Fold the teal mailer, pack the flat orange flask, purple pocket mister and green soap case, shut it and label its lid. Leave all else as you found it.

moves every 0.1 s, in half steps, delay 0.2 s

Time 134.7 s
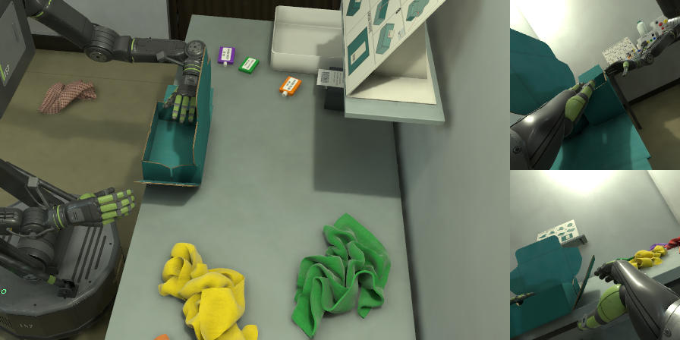C548 R423800500575517564561445443089t515495625i521599625m504599625r487599622l473597606e303785475 L456806575484581444498556583029t556396574i527357597m504347602r482355597l461375583e394782632

Lt500501502l498506506
Lt499501501l498505505
R506498500499500498500t500503499i500494500m500495500r500495500l500495502 Ll498505505
R527492497490500491500t500510499i500487500m500488500r500488500l500488503 Lt499501501l498504504
R551486495479502482500t500511500i500488500m500488500r500488500l500488503 Lt502501501
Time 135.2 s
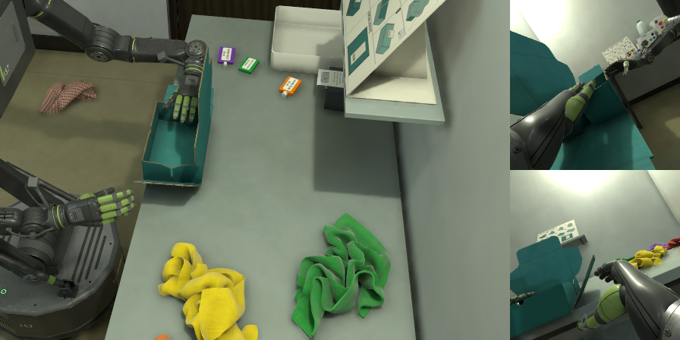C548 R423800500575517564561445443088t515495625i521599625m504598625r487599622l473597606e303785475 L457806575485582444499556583030t556397574i527357597m504347602r482355597l460378586e395781632

R566482494475502477500t500512500i500488500m500488500r500488500l499489500 Lt504502501
R568484493475502477500t500512500i500488500m500488500r500488500 Lt503501501l498504504
R566482494473502478500t500511500i500495500m500494500r500495500l499497498 Lt499501501
R563482497473502478500t500504500i500495500m500495500r500495500 Lt499501501
R560478508478502480500t500503500m500497500r500497500 Lt498500501
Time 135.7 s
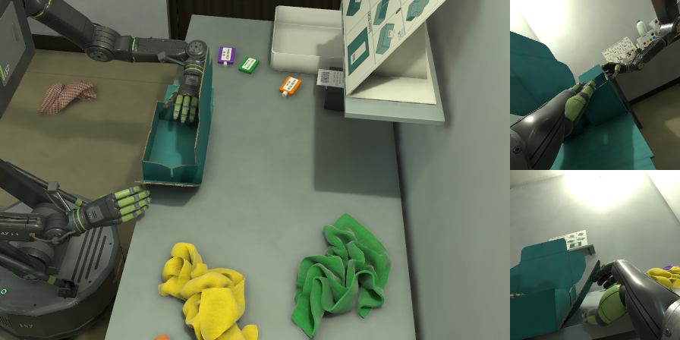C548 R437796498579514560548424455051t515513624i521578625m504579625r487579622l473578609e316790474 L457806575485582444499556583030t557397574i527357597m504347602r482355597l460379586e395781632

R559474522481504483500i500499500m500499500 Lt501501501
R554474534479504484500t501511498i500495499m500497499 Lt499500502
R548476540479502484500t501520496i500490498m500494499 Lt500500501
R538478542478498486500i500490499 Lt499500501l498503504
R530482542474494488500t499492502i500505501m500502501 Lt499501501
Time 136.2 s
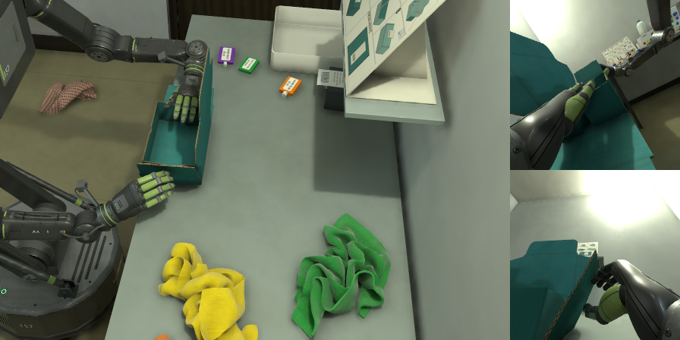C548 R453790503583512555531409472036t516523623i521573625m504575625r487576622l472578609e334794476 L457806575485582444499556583029t555396575i527357597m504347602r482355597l460379586e395781632

R522488537470492487500i501510502 Ll498502503
R515490531470490487500i501511501 Ll498502503
R509494520481492494500i501507501 Lt502501500l498502503
Lt503501500l499504505
Rt501498500 Lt503501500
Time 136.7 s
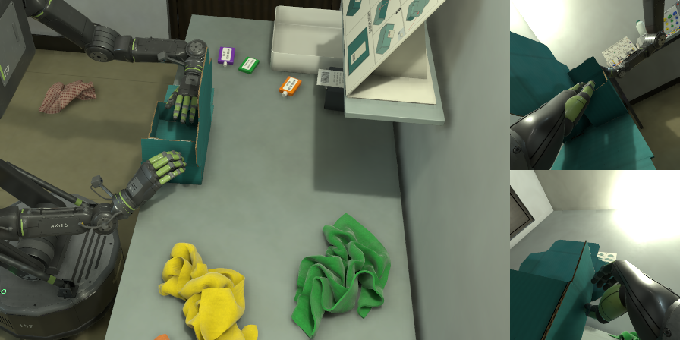C548 R459786513581515557521402497041t514520625i521577625m504575625r487576622l472578609e345793474 L457806575486582444500557582030t554396575i527357597m504347602r482355597l460375583e395781632

R501500504500500500500t502498500i500500499 Lt502501500l498504504
Ri500499500 Lt500500501
R505498507488498496500i500498500 Ll498505506
R506496511474496492500t503498500i500497500 Ll498505506
R507496514467494490500 Lt495499501l498504504
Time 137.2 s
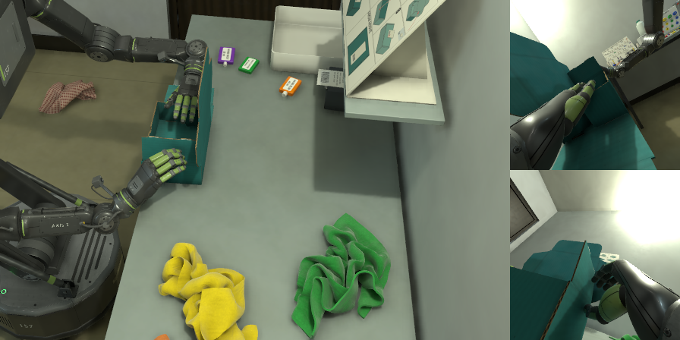C548 R459786513580516557520402500043t513519624i521579626m504575625r487576622l472578609e345793473 L457805575486582444500557582030t556397575i527357597m504347602r482355597l460376584e395781632

R508496516467494490500i500497500 Lt496499500l498505504
R508498516465494491500i500499500 Lt496499500
R506498517466496493500t501506500i500498500m500499500 Ll498505505
R506500517466496493500t501511499i500496499m500497499 Ll498504503
R506500517464496496500i501496499 Ll498504503
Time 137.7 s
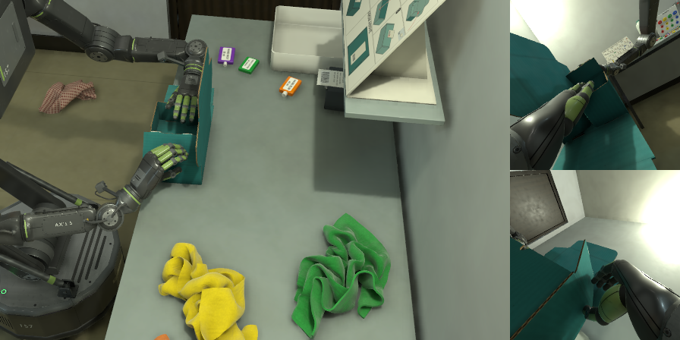C548 R460785515580527554511405531044t515516624i520576626m504575625r487576622l472578609e350788465 L457805575486582444500557582029t552395575i527357597m504347602r482355597l460377585e395781632

R505500515464496496500t502508499m500499500 Ll498503502
R503502516464496496500t502504499i501497500m500501500 Ll498503501
R504506518463498498500t502503500i501498500m500499500r500493500l500493500 Ll498502500
R504508518464498500500t501501500i501499500m500499500 Ll498501499
R502510518465498502500 Lt500500499l498501499
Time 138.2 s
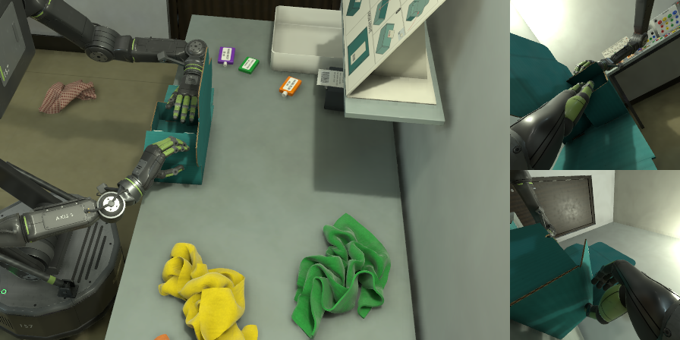C548 R461786518580539545505420560038t514521624i520574625m504573625r487576622l472578609e354780455 L457805575487582444500557582029t551395575i527357597m504347602r482355597l460377585e395781632

R502512518463498504500t502500500 Ll498501499
R502514516464498506500i501500500m500501500 Ll498501499
R502518516466498506500 Lt502500500l498501498
R502518516465498504500 Ll498500498
R499518515467498503500 Ll498500498
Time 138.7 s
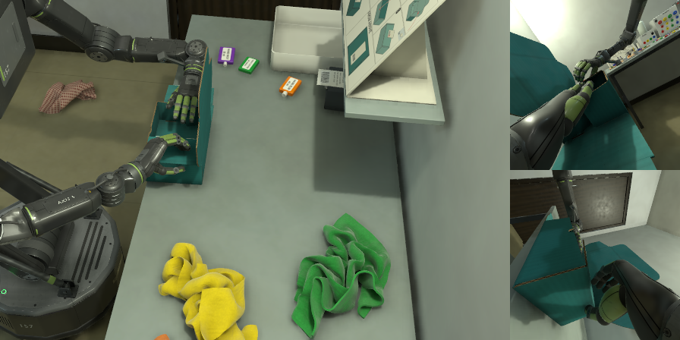C548 R461788520579554530506445584040t512518624i521574625m504573625r488569622l472571609e362765444 L457806575486582444500557582028t551395573i527357597m504347602r482355597l459374582e395781632

R498520513470498504500i500501500 Lt499501502l499501499
R498520513470500504500 Ll499502501
R498520511470500504500t504505500 Lt498501503l499503503
R499524509468500505500t504508500i500498500m500499500 Ll499502504
R499526509465500508500t504510500i500497500 Lt499502504r500501501
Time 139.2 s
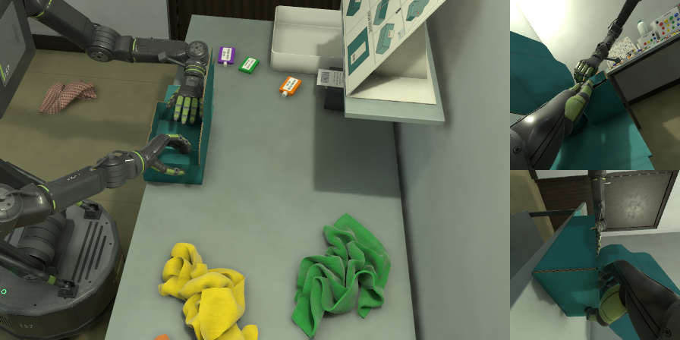C548 R462792521578561512507472596044t511516624i520575625m504573625r488569622l472571609e378742439 L457807575483581444498556583027t552394572i527357597m504347602r482355597l459375579e395781632

R503522508465500515500 Lt498502504l500503504
R506520506467500520500t503508499i501498500 Lt498502504l500503504
R508518504468502522500t503506499i501500500 Lt499502504l500503505
R508516504469504520500 Lt500502504
R508514504470504517500t501504500e549426595 Ll500503505
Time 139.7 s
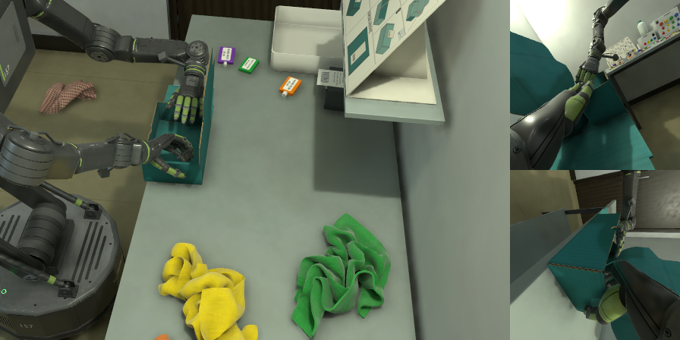C548 R462798522571570492508503600041t513517624i520574625m504572625r488569622l472571609e396716451 L457806575484581444498556583028t552395574i527357597m504347602r482356598l459376581e395781632

R508514504472504516500t500503500e534450579
R508512504481502513500m500501500e522482550 Lt498501502
Rt501502500
Ll500504505
Lt500501501
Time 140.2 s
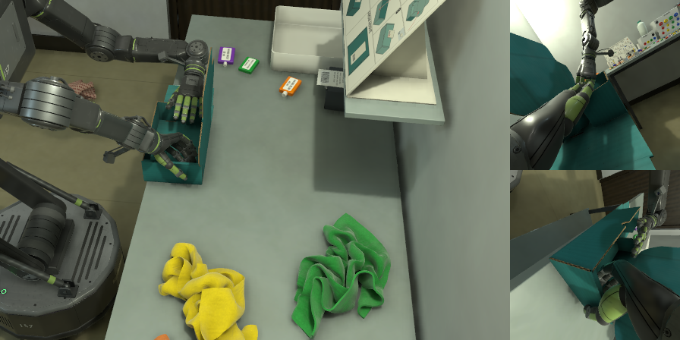C548 R463800522561575476507525596041t514518624i521575625m504573625r488569622l472571609e406699470 L457806575484581444498556583029t552396575i527357597m504347602r482356598l460375583e395781632

Ll500504506
Rt499505500i500498500m500499500 L496520501t501500501l499505506
R503506501t499510499i500496500m500498500 L496518501t502500501
R503506497 L496518501t500500501l499505505
R503504497t500510499i500495500m500498500l500499500 L498514501t498500500l499505505
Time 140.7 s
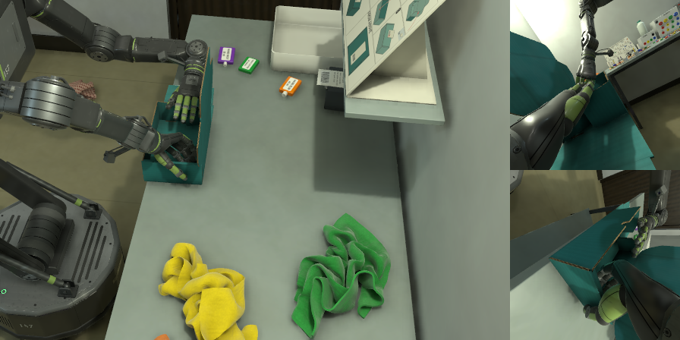C548 R463800522561575476507525596040t514518624i521574625m504573625r488569622l472571609e406699471 L457806575485581444499556583029t553396575i527357597m504347602r482356598l461376584e395781632

R503504497t500510498i500493499m500498499r500499500 L498512501l499504504
R501504497t500510499i500492499m500497500r500498500l500498500 L498510501t499500500
Rt500510498m500498500 L496508501t497499500
R499504498t500512498i500493499m500497500r500498500l500498500 L496504501
Rt500513497i500492498m500496499r500498500l500497500 L498504501
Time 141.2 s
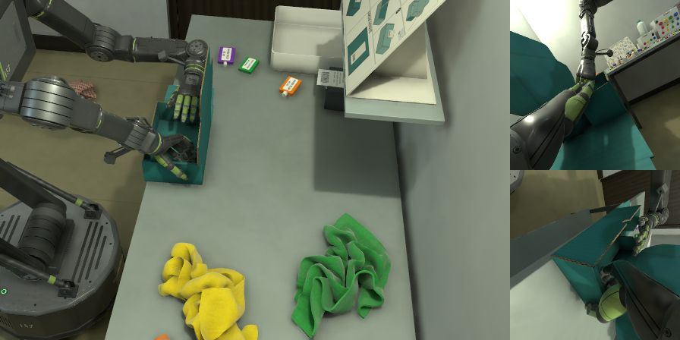C548 R464800520561575475508526596030t514525624i521570625m504569625r488568622l472570609e406698470 L457806575484582444498556583029t552396575i527357597m504347602r482356598l461379587e395781632

R498502501t500513497i500492498r500498500 Lt504500499l499502502
Rt500514497i500491498m500497500r500498500 Lt506501499l499501502
R498502501t500515496i500490498m500498500 Ll499501501
Rt500517496i500488498m500497500r500498500l501499500 Ll499501501
R498502501t500518495i500487497m500496499l501498500 Ll500505506
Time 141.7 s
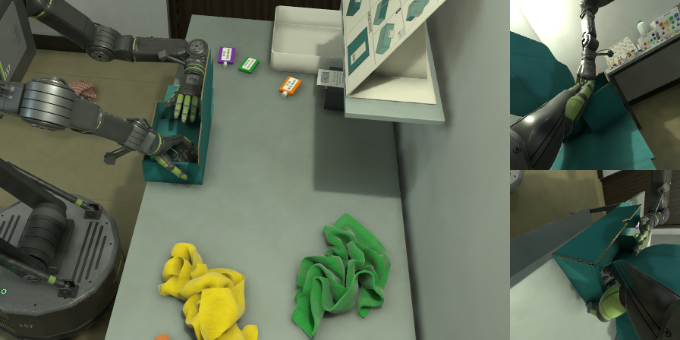C548 R464800520561575475508526596025t514527624i521569625m504565624r488565622l472567609e406698470 L457805575484582444498556583029t554395574i527357597m504347602r482356598l460378586e395781632

R497502499t500519495i499486497l500498500 L496510501l499501501
Rt500520494i499486496m500496498r500499500 Ll498500499
R497502499
Rt500521493i500485496m500495498
Rt500523492i500483495m500493498r500499500l500499500 Lt501501501l499500500
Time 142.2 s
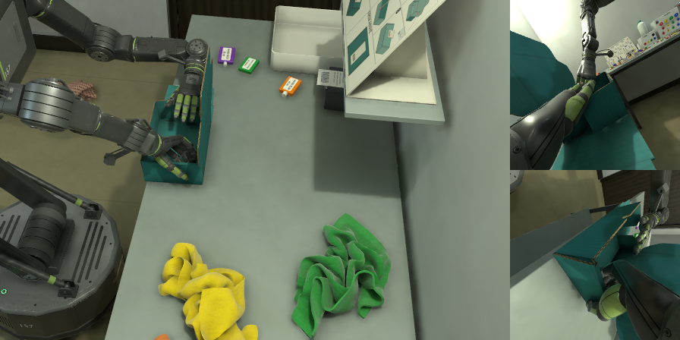C548 R464800519561575475508525596022t513529624i521569625m504564624r488563622l472565609e405699469 L457805575484582445498556583029t555396574i527357597m504347602r482356598l460378586e395781633

hold
R498500501t501524492i499483495r500499500l500499500
Rt501525491i499484495m501494498r500498500l500498500 Ll500501501
Rt502525491i499484495m501494498r500498500
R498500505500500500500t502525490i499484495m500493498r500498500l500498500
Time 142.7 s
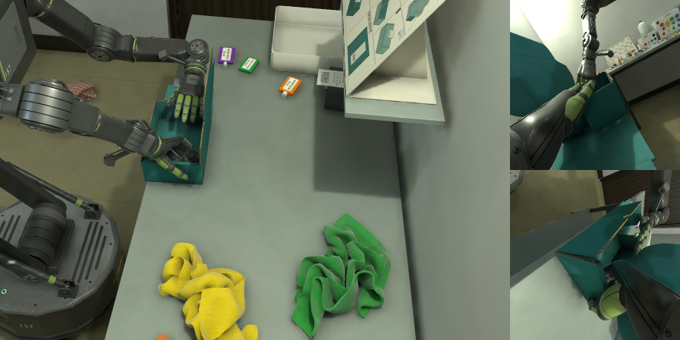C548 R464800518561575475508526596014t512533623i521564624m504560624r488561622l472563609e405698468 L457805575483582445497556583029t556396574i527357597m504347602r482356598l459377585e395781632

R496500506506500498500t503523491i499485495m500493498r500498500l500498500 Ll501501501
R498498505513498495500m500493498r500497500l500497500
R497498503518498496500t504523491i500486495 L496506499l501501502
R496498501518498498500t504524490i500486495m500492497r500497500l501497500 Ll500502502
R497496499521500499500i500486495 Ll500502502
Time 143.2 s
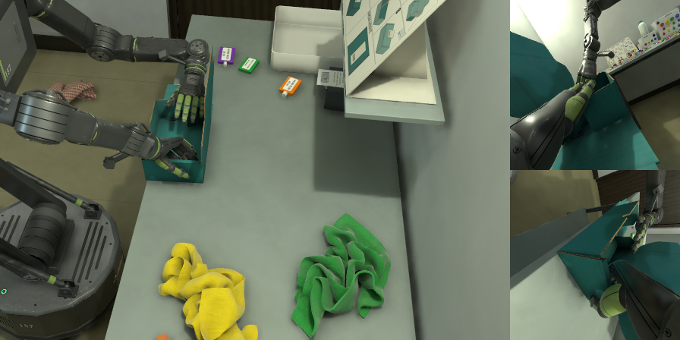C548 R464800518563575480508520598005t511538622i520558624m504557624r488558622l472560609e404702464 L457805575483581445497556583029t556396574i527357597m504347602r482356598l460377585e395781632

R497496499523500498500t504524490i499485494m500490496r500495498l500498500
R497494499521500499500t504520492i499488495m501491496 Ll500502502
R499494498519500500500t504516494i499490496m501492496
R499494498518500498500t505520493i499489496m501491496l501498499
R498494494518500498500t505523490i499488495m500491495r501494498
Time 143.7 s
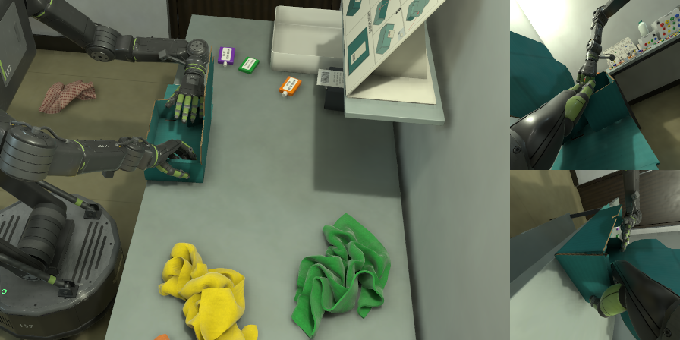C548 R464800518563577494508501600004t510538622i521557624m504557625r487557622l472557610e397713452 L457805575483581445497556583029t556396574i527357597m504347602r482356598l461378586e395781633

R500494494514500497500t506526489m500491495 Ll499501502
Rr501493497
Rl500496499 Lt499500500l499501501
Rt507525489 Ll499500501
R498496501i500490496m500491495
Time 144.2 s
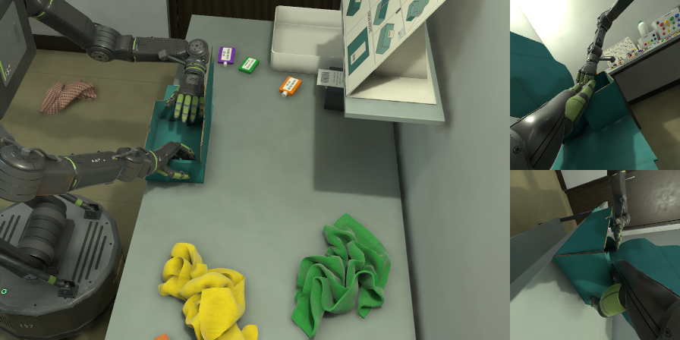C548 R464799517564576502508490599004t510537623i520555624m504557624r487558623l473560610e391721446 L457805575483582445497556583030t556396575i527357597m504347602r482356598l460378586e395781633

Lt501500500
Ll500501501
R496494499 Lt499500500l500500501
R493494498 Lt500500501
Lt501500500
Rt508525490r501492496 Ll499503503
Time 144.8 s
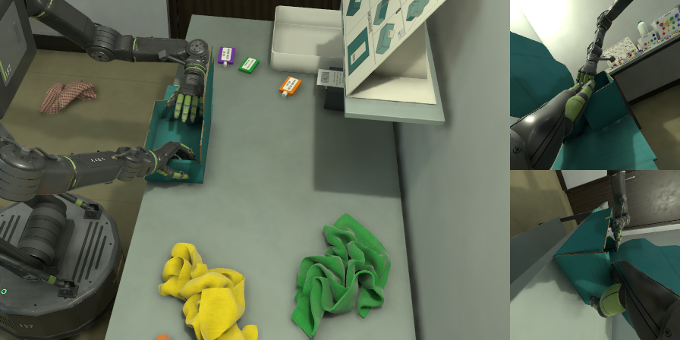C548 R464799517564577502508491599004t510537623i521555624m504557624r487558622l472559610e391721446 L457805575483582445498556583029t554396574i527357597m504347602r482356598l460374582e395781633

Ll499503504
Lt501500500
Ll499503503
R499498503497502497500t507521492i499492497r501493497l499496499 Lt499500500l499502502
R499504503488502491500t507518494i499494498m501492496
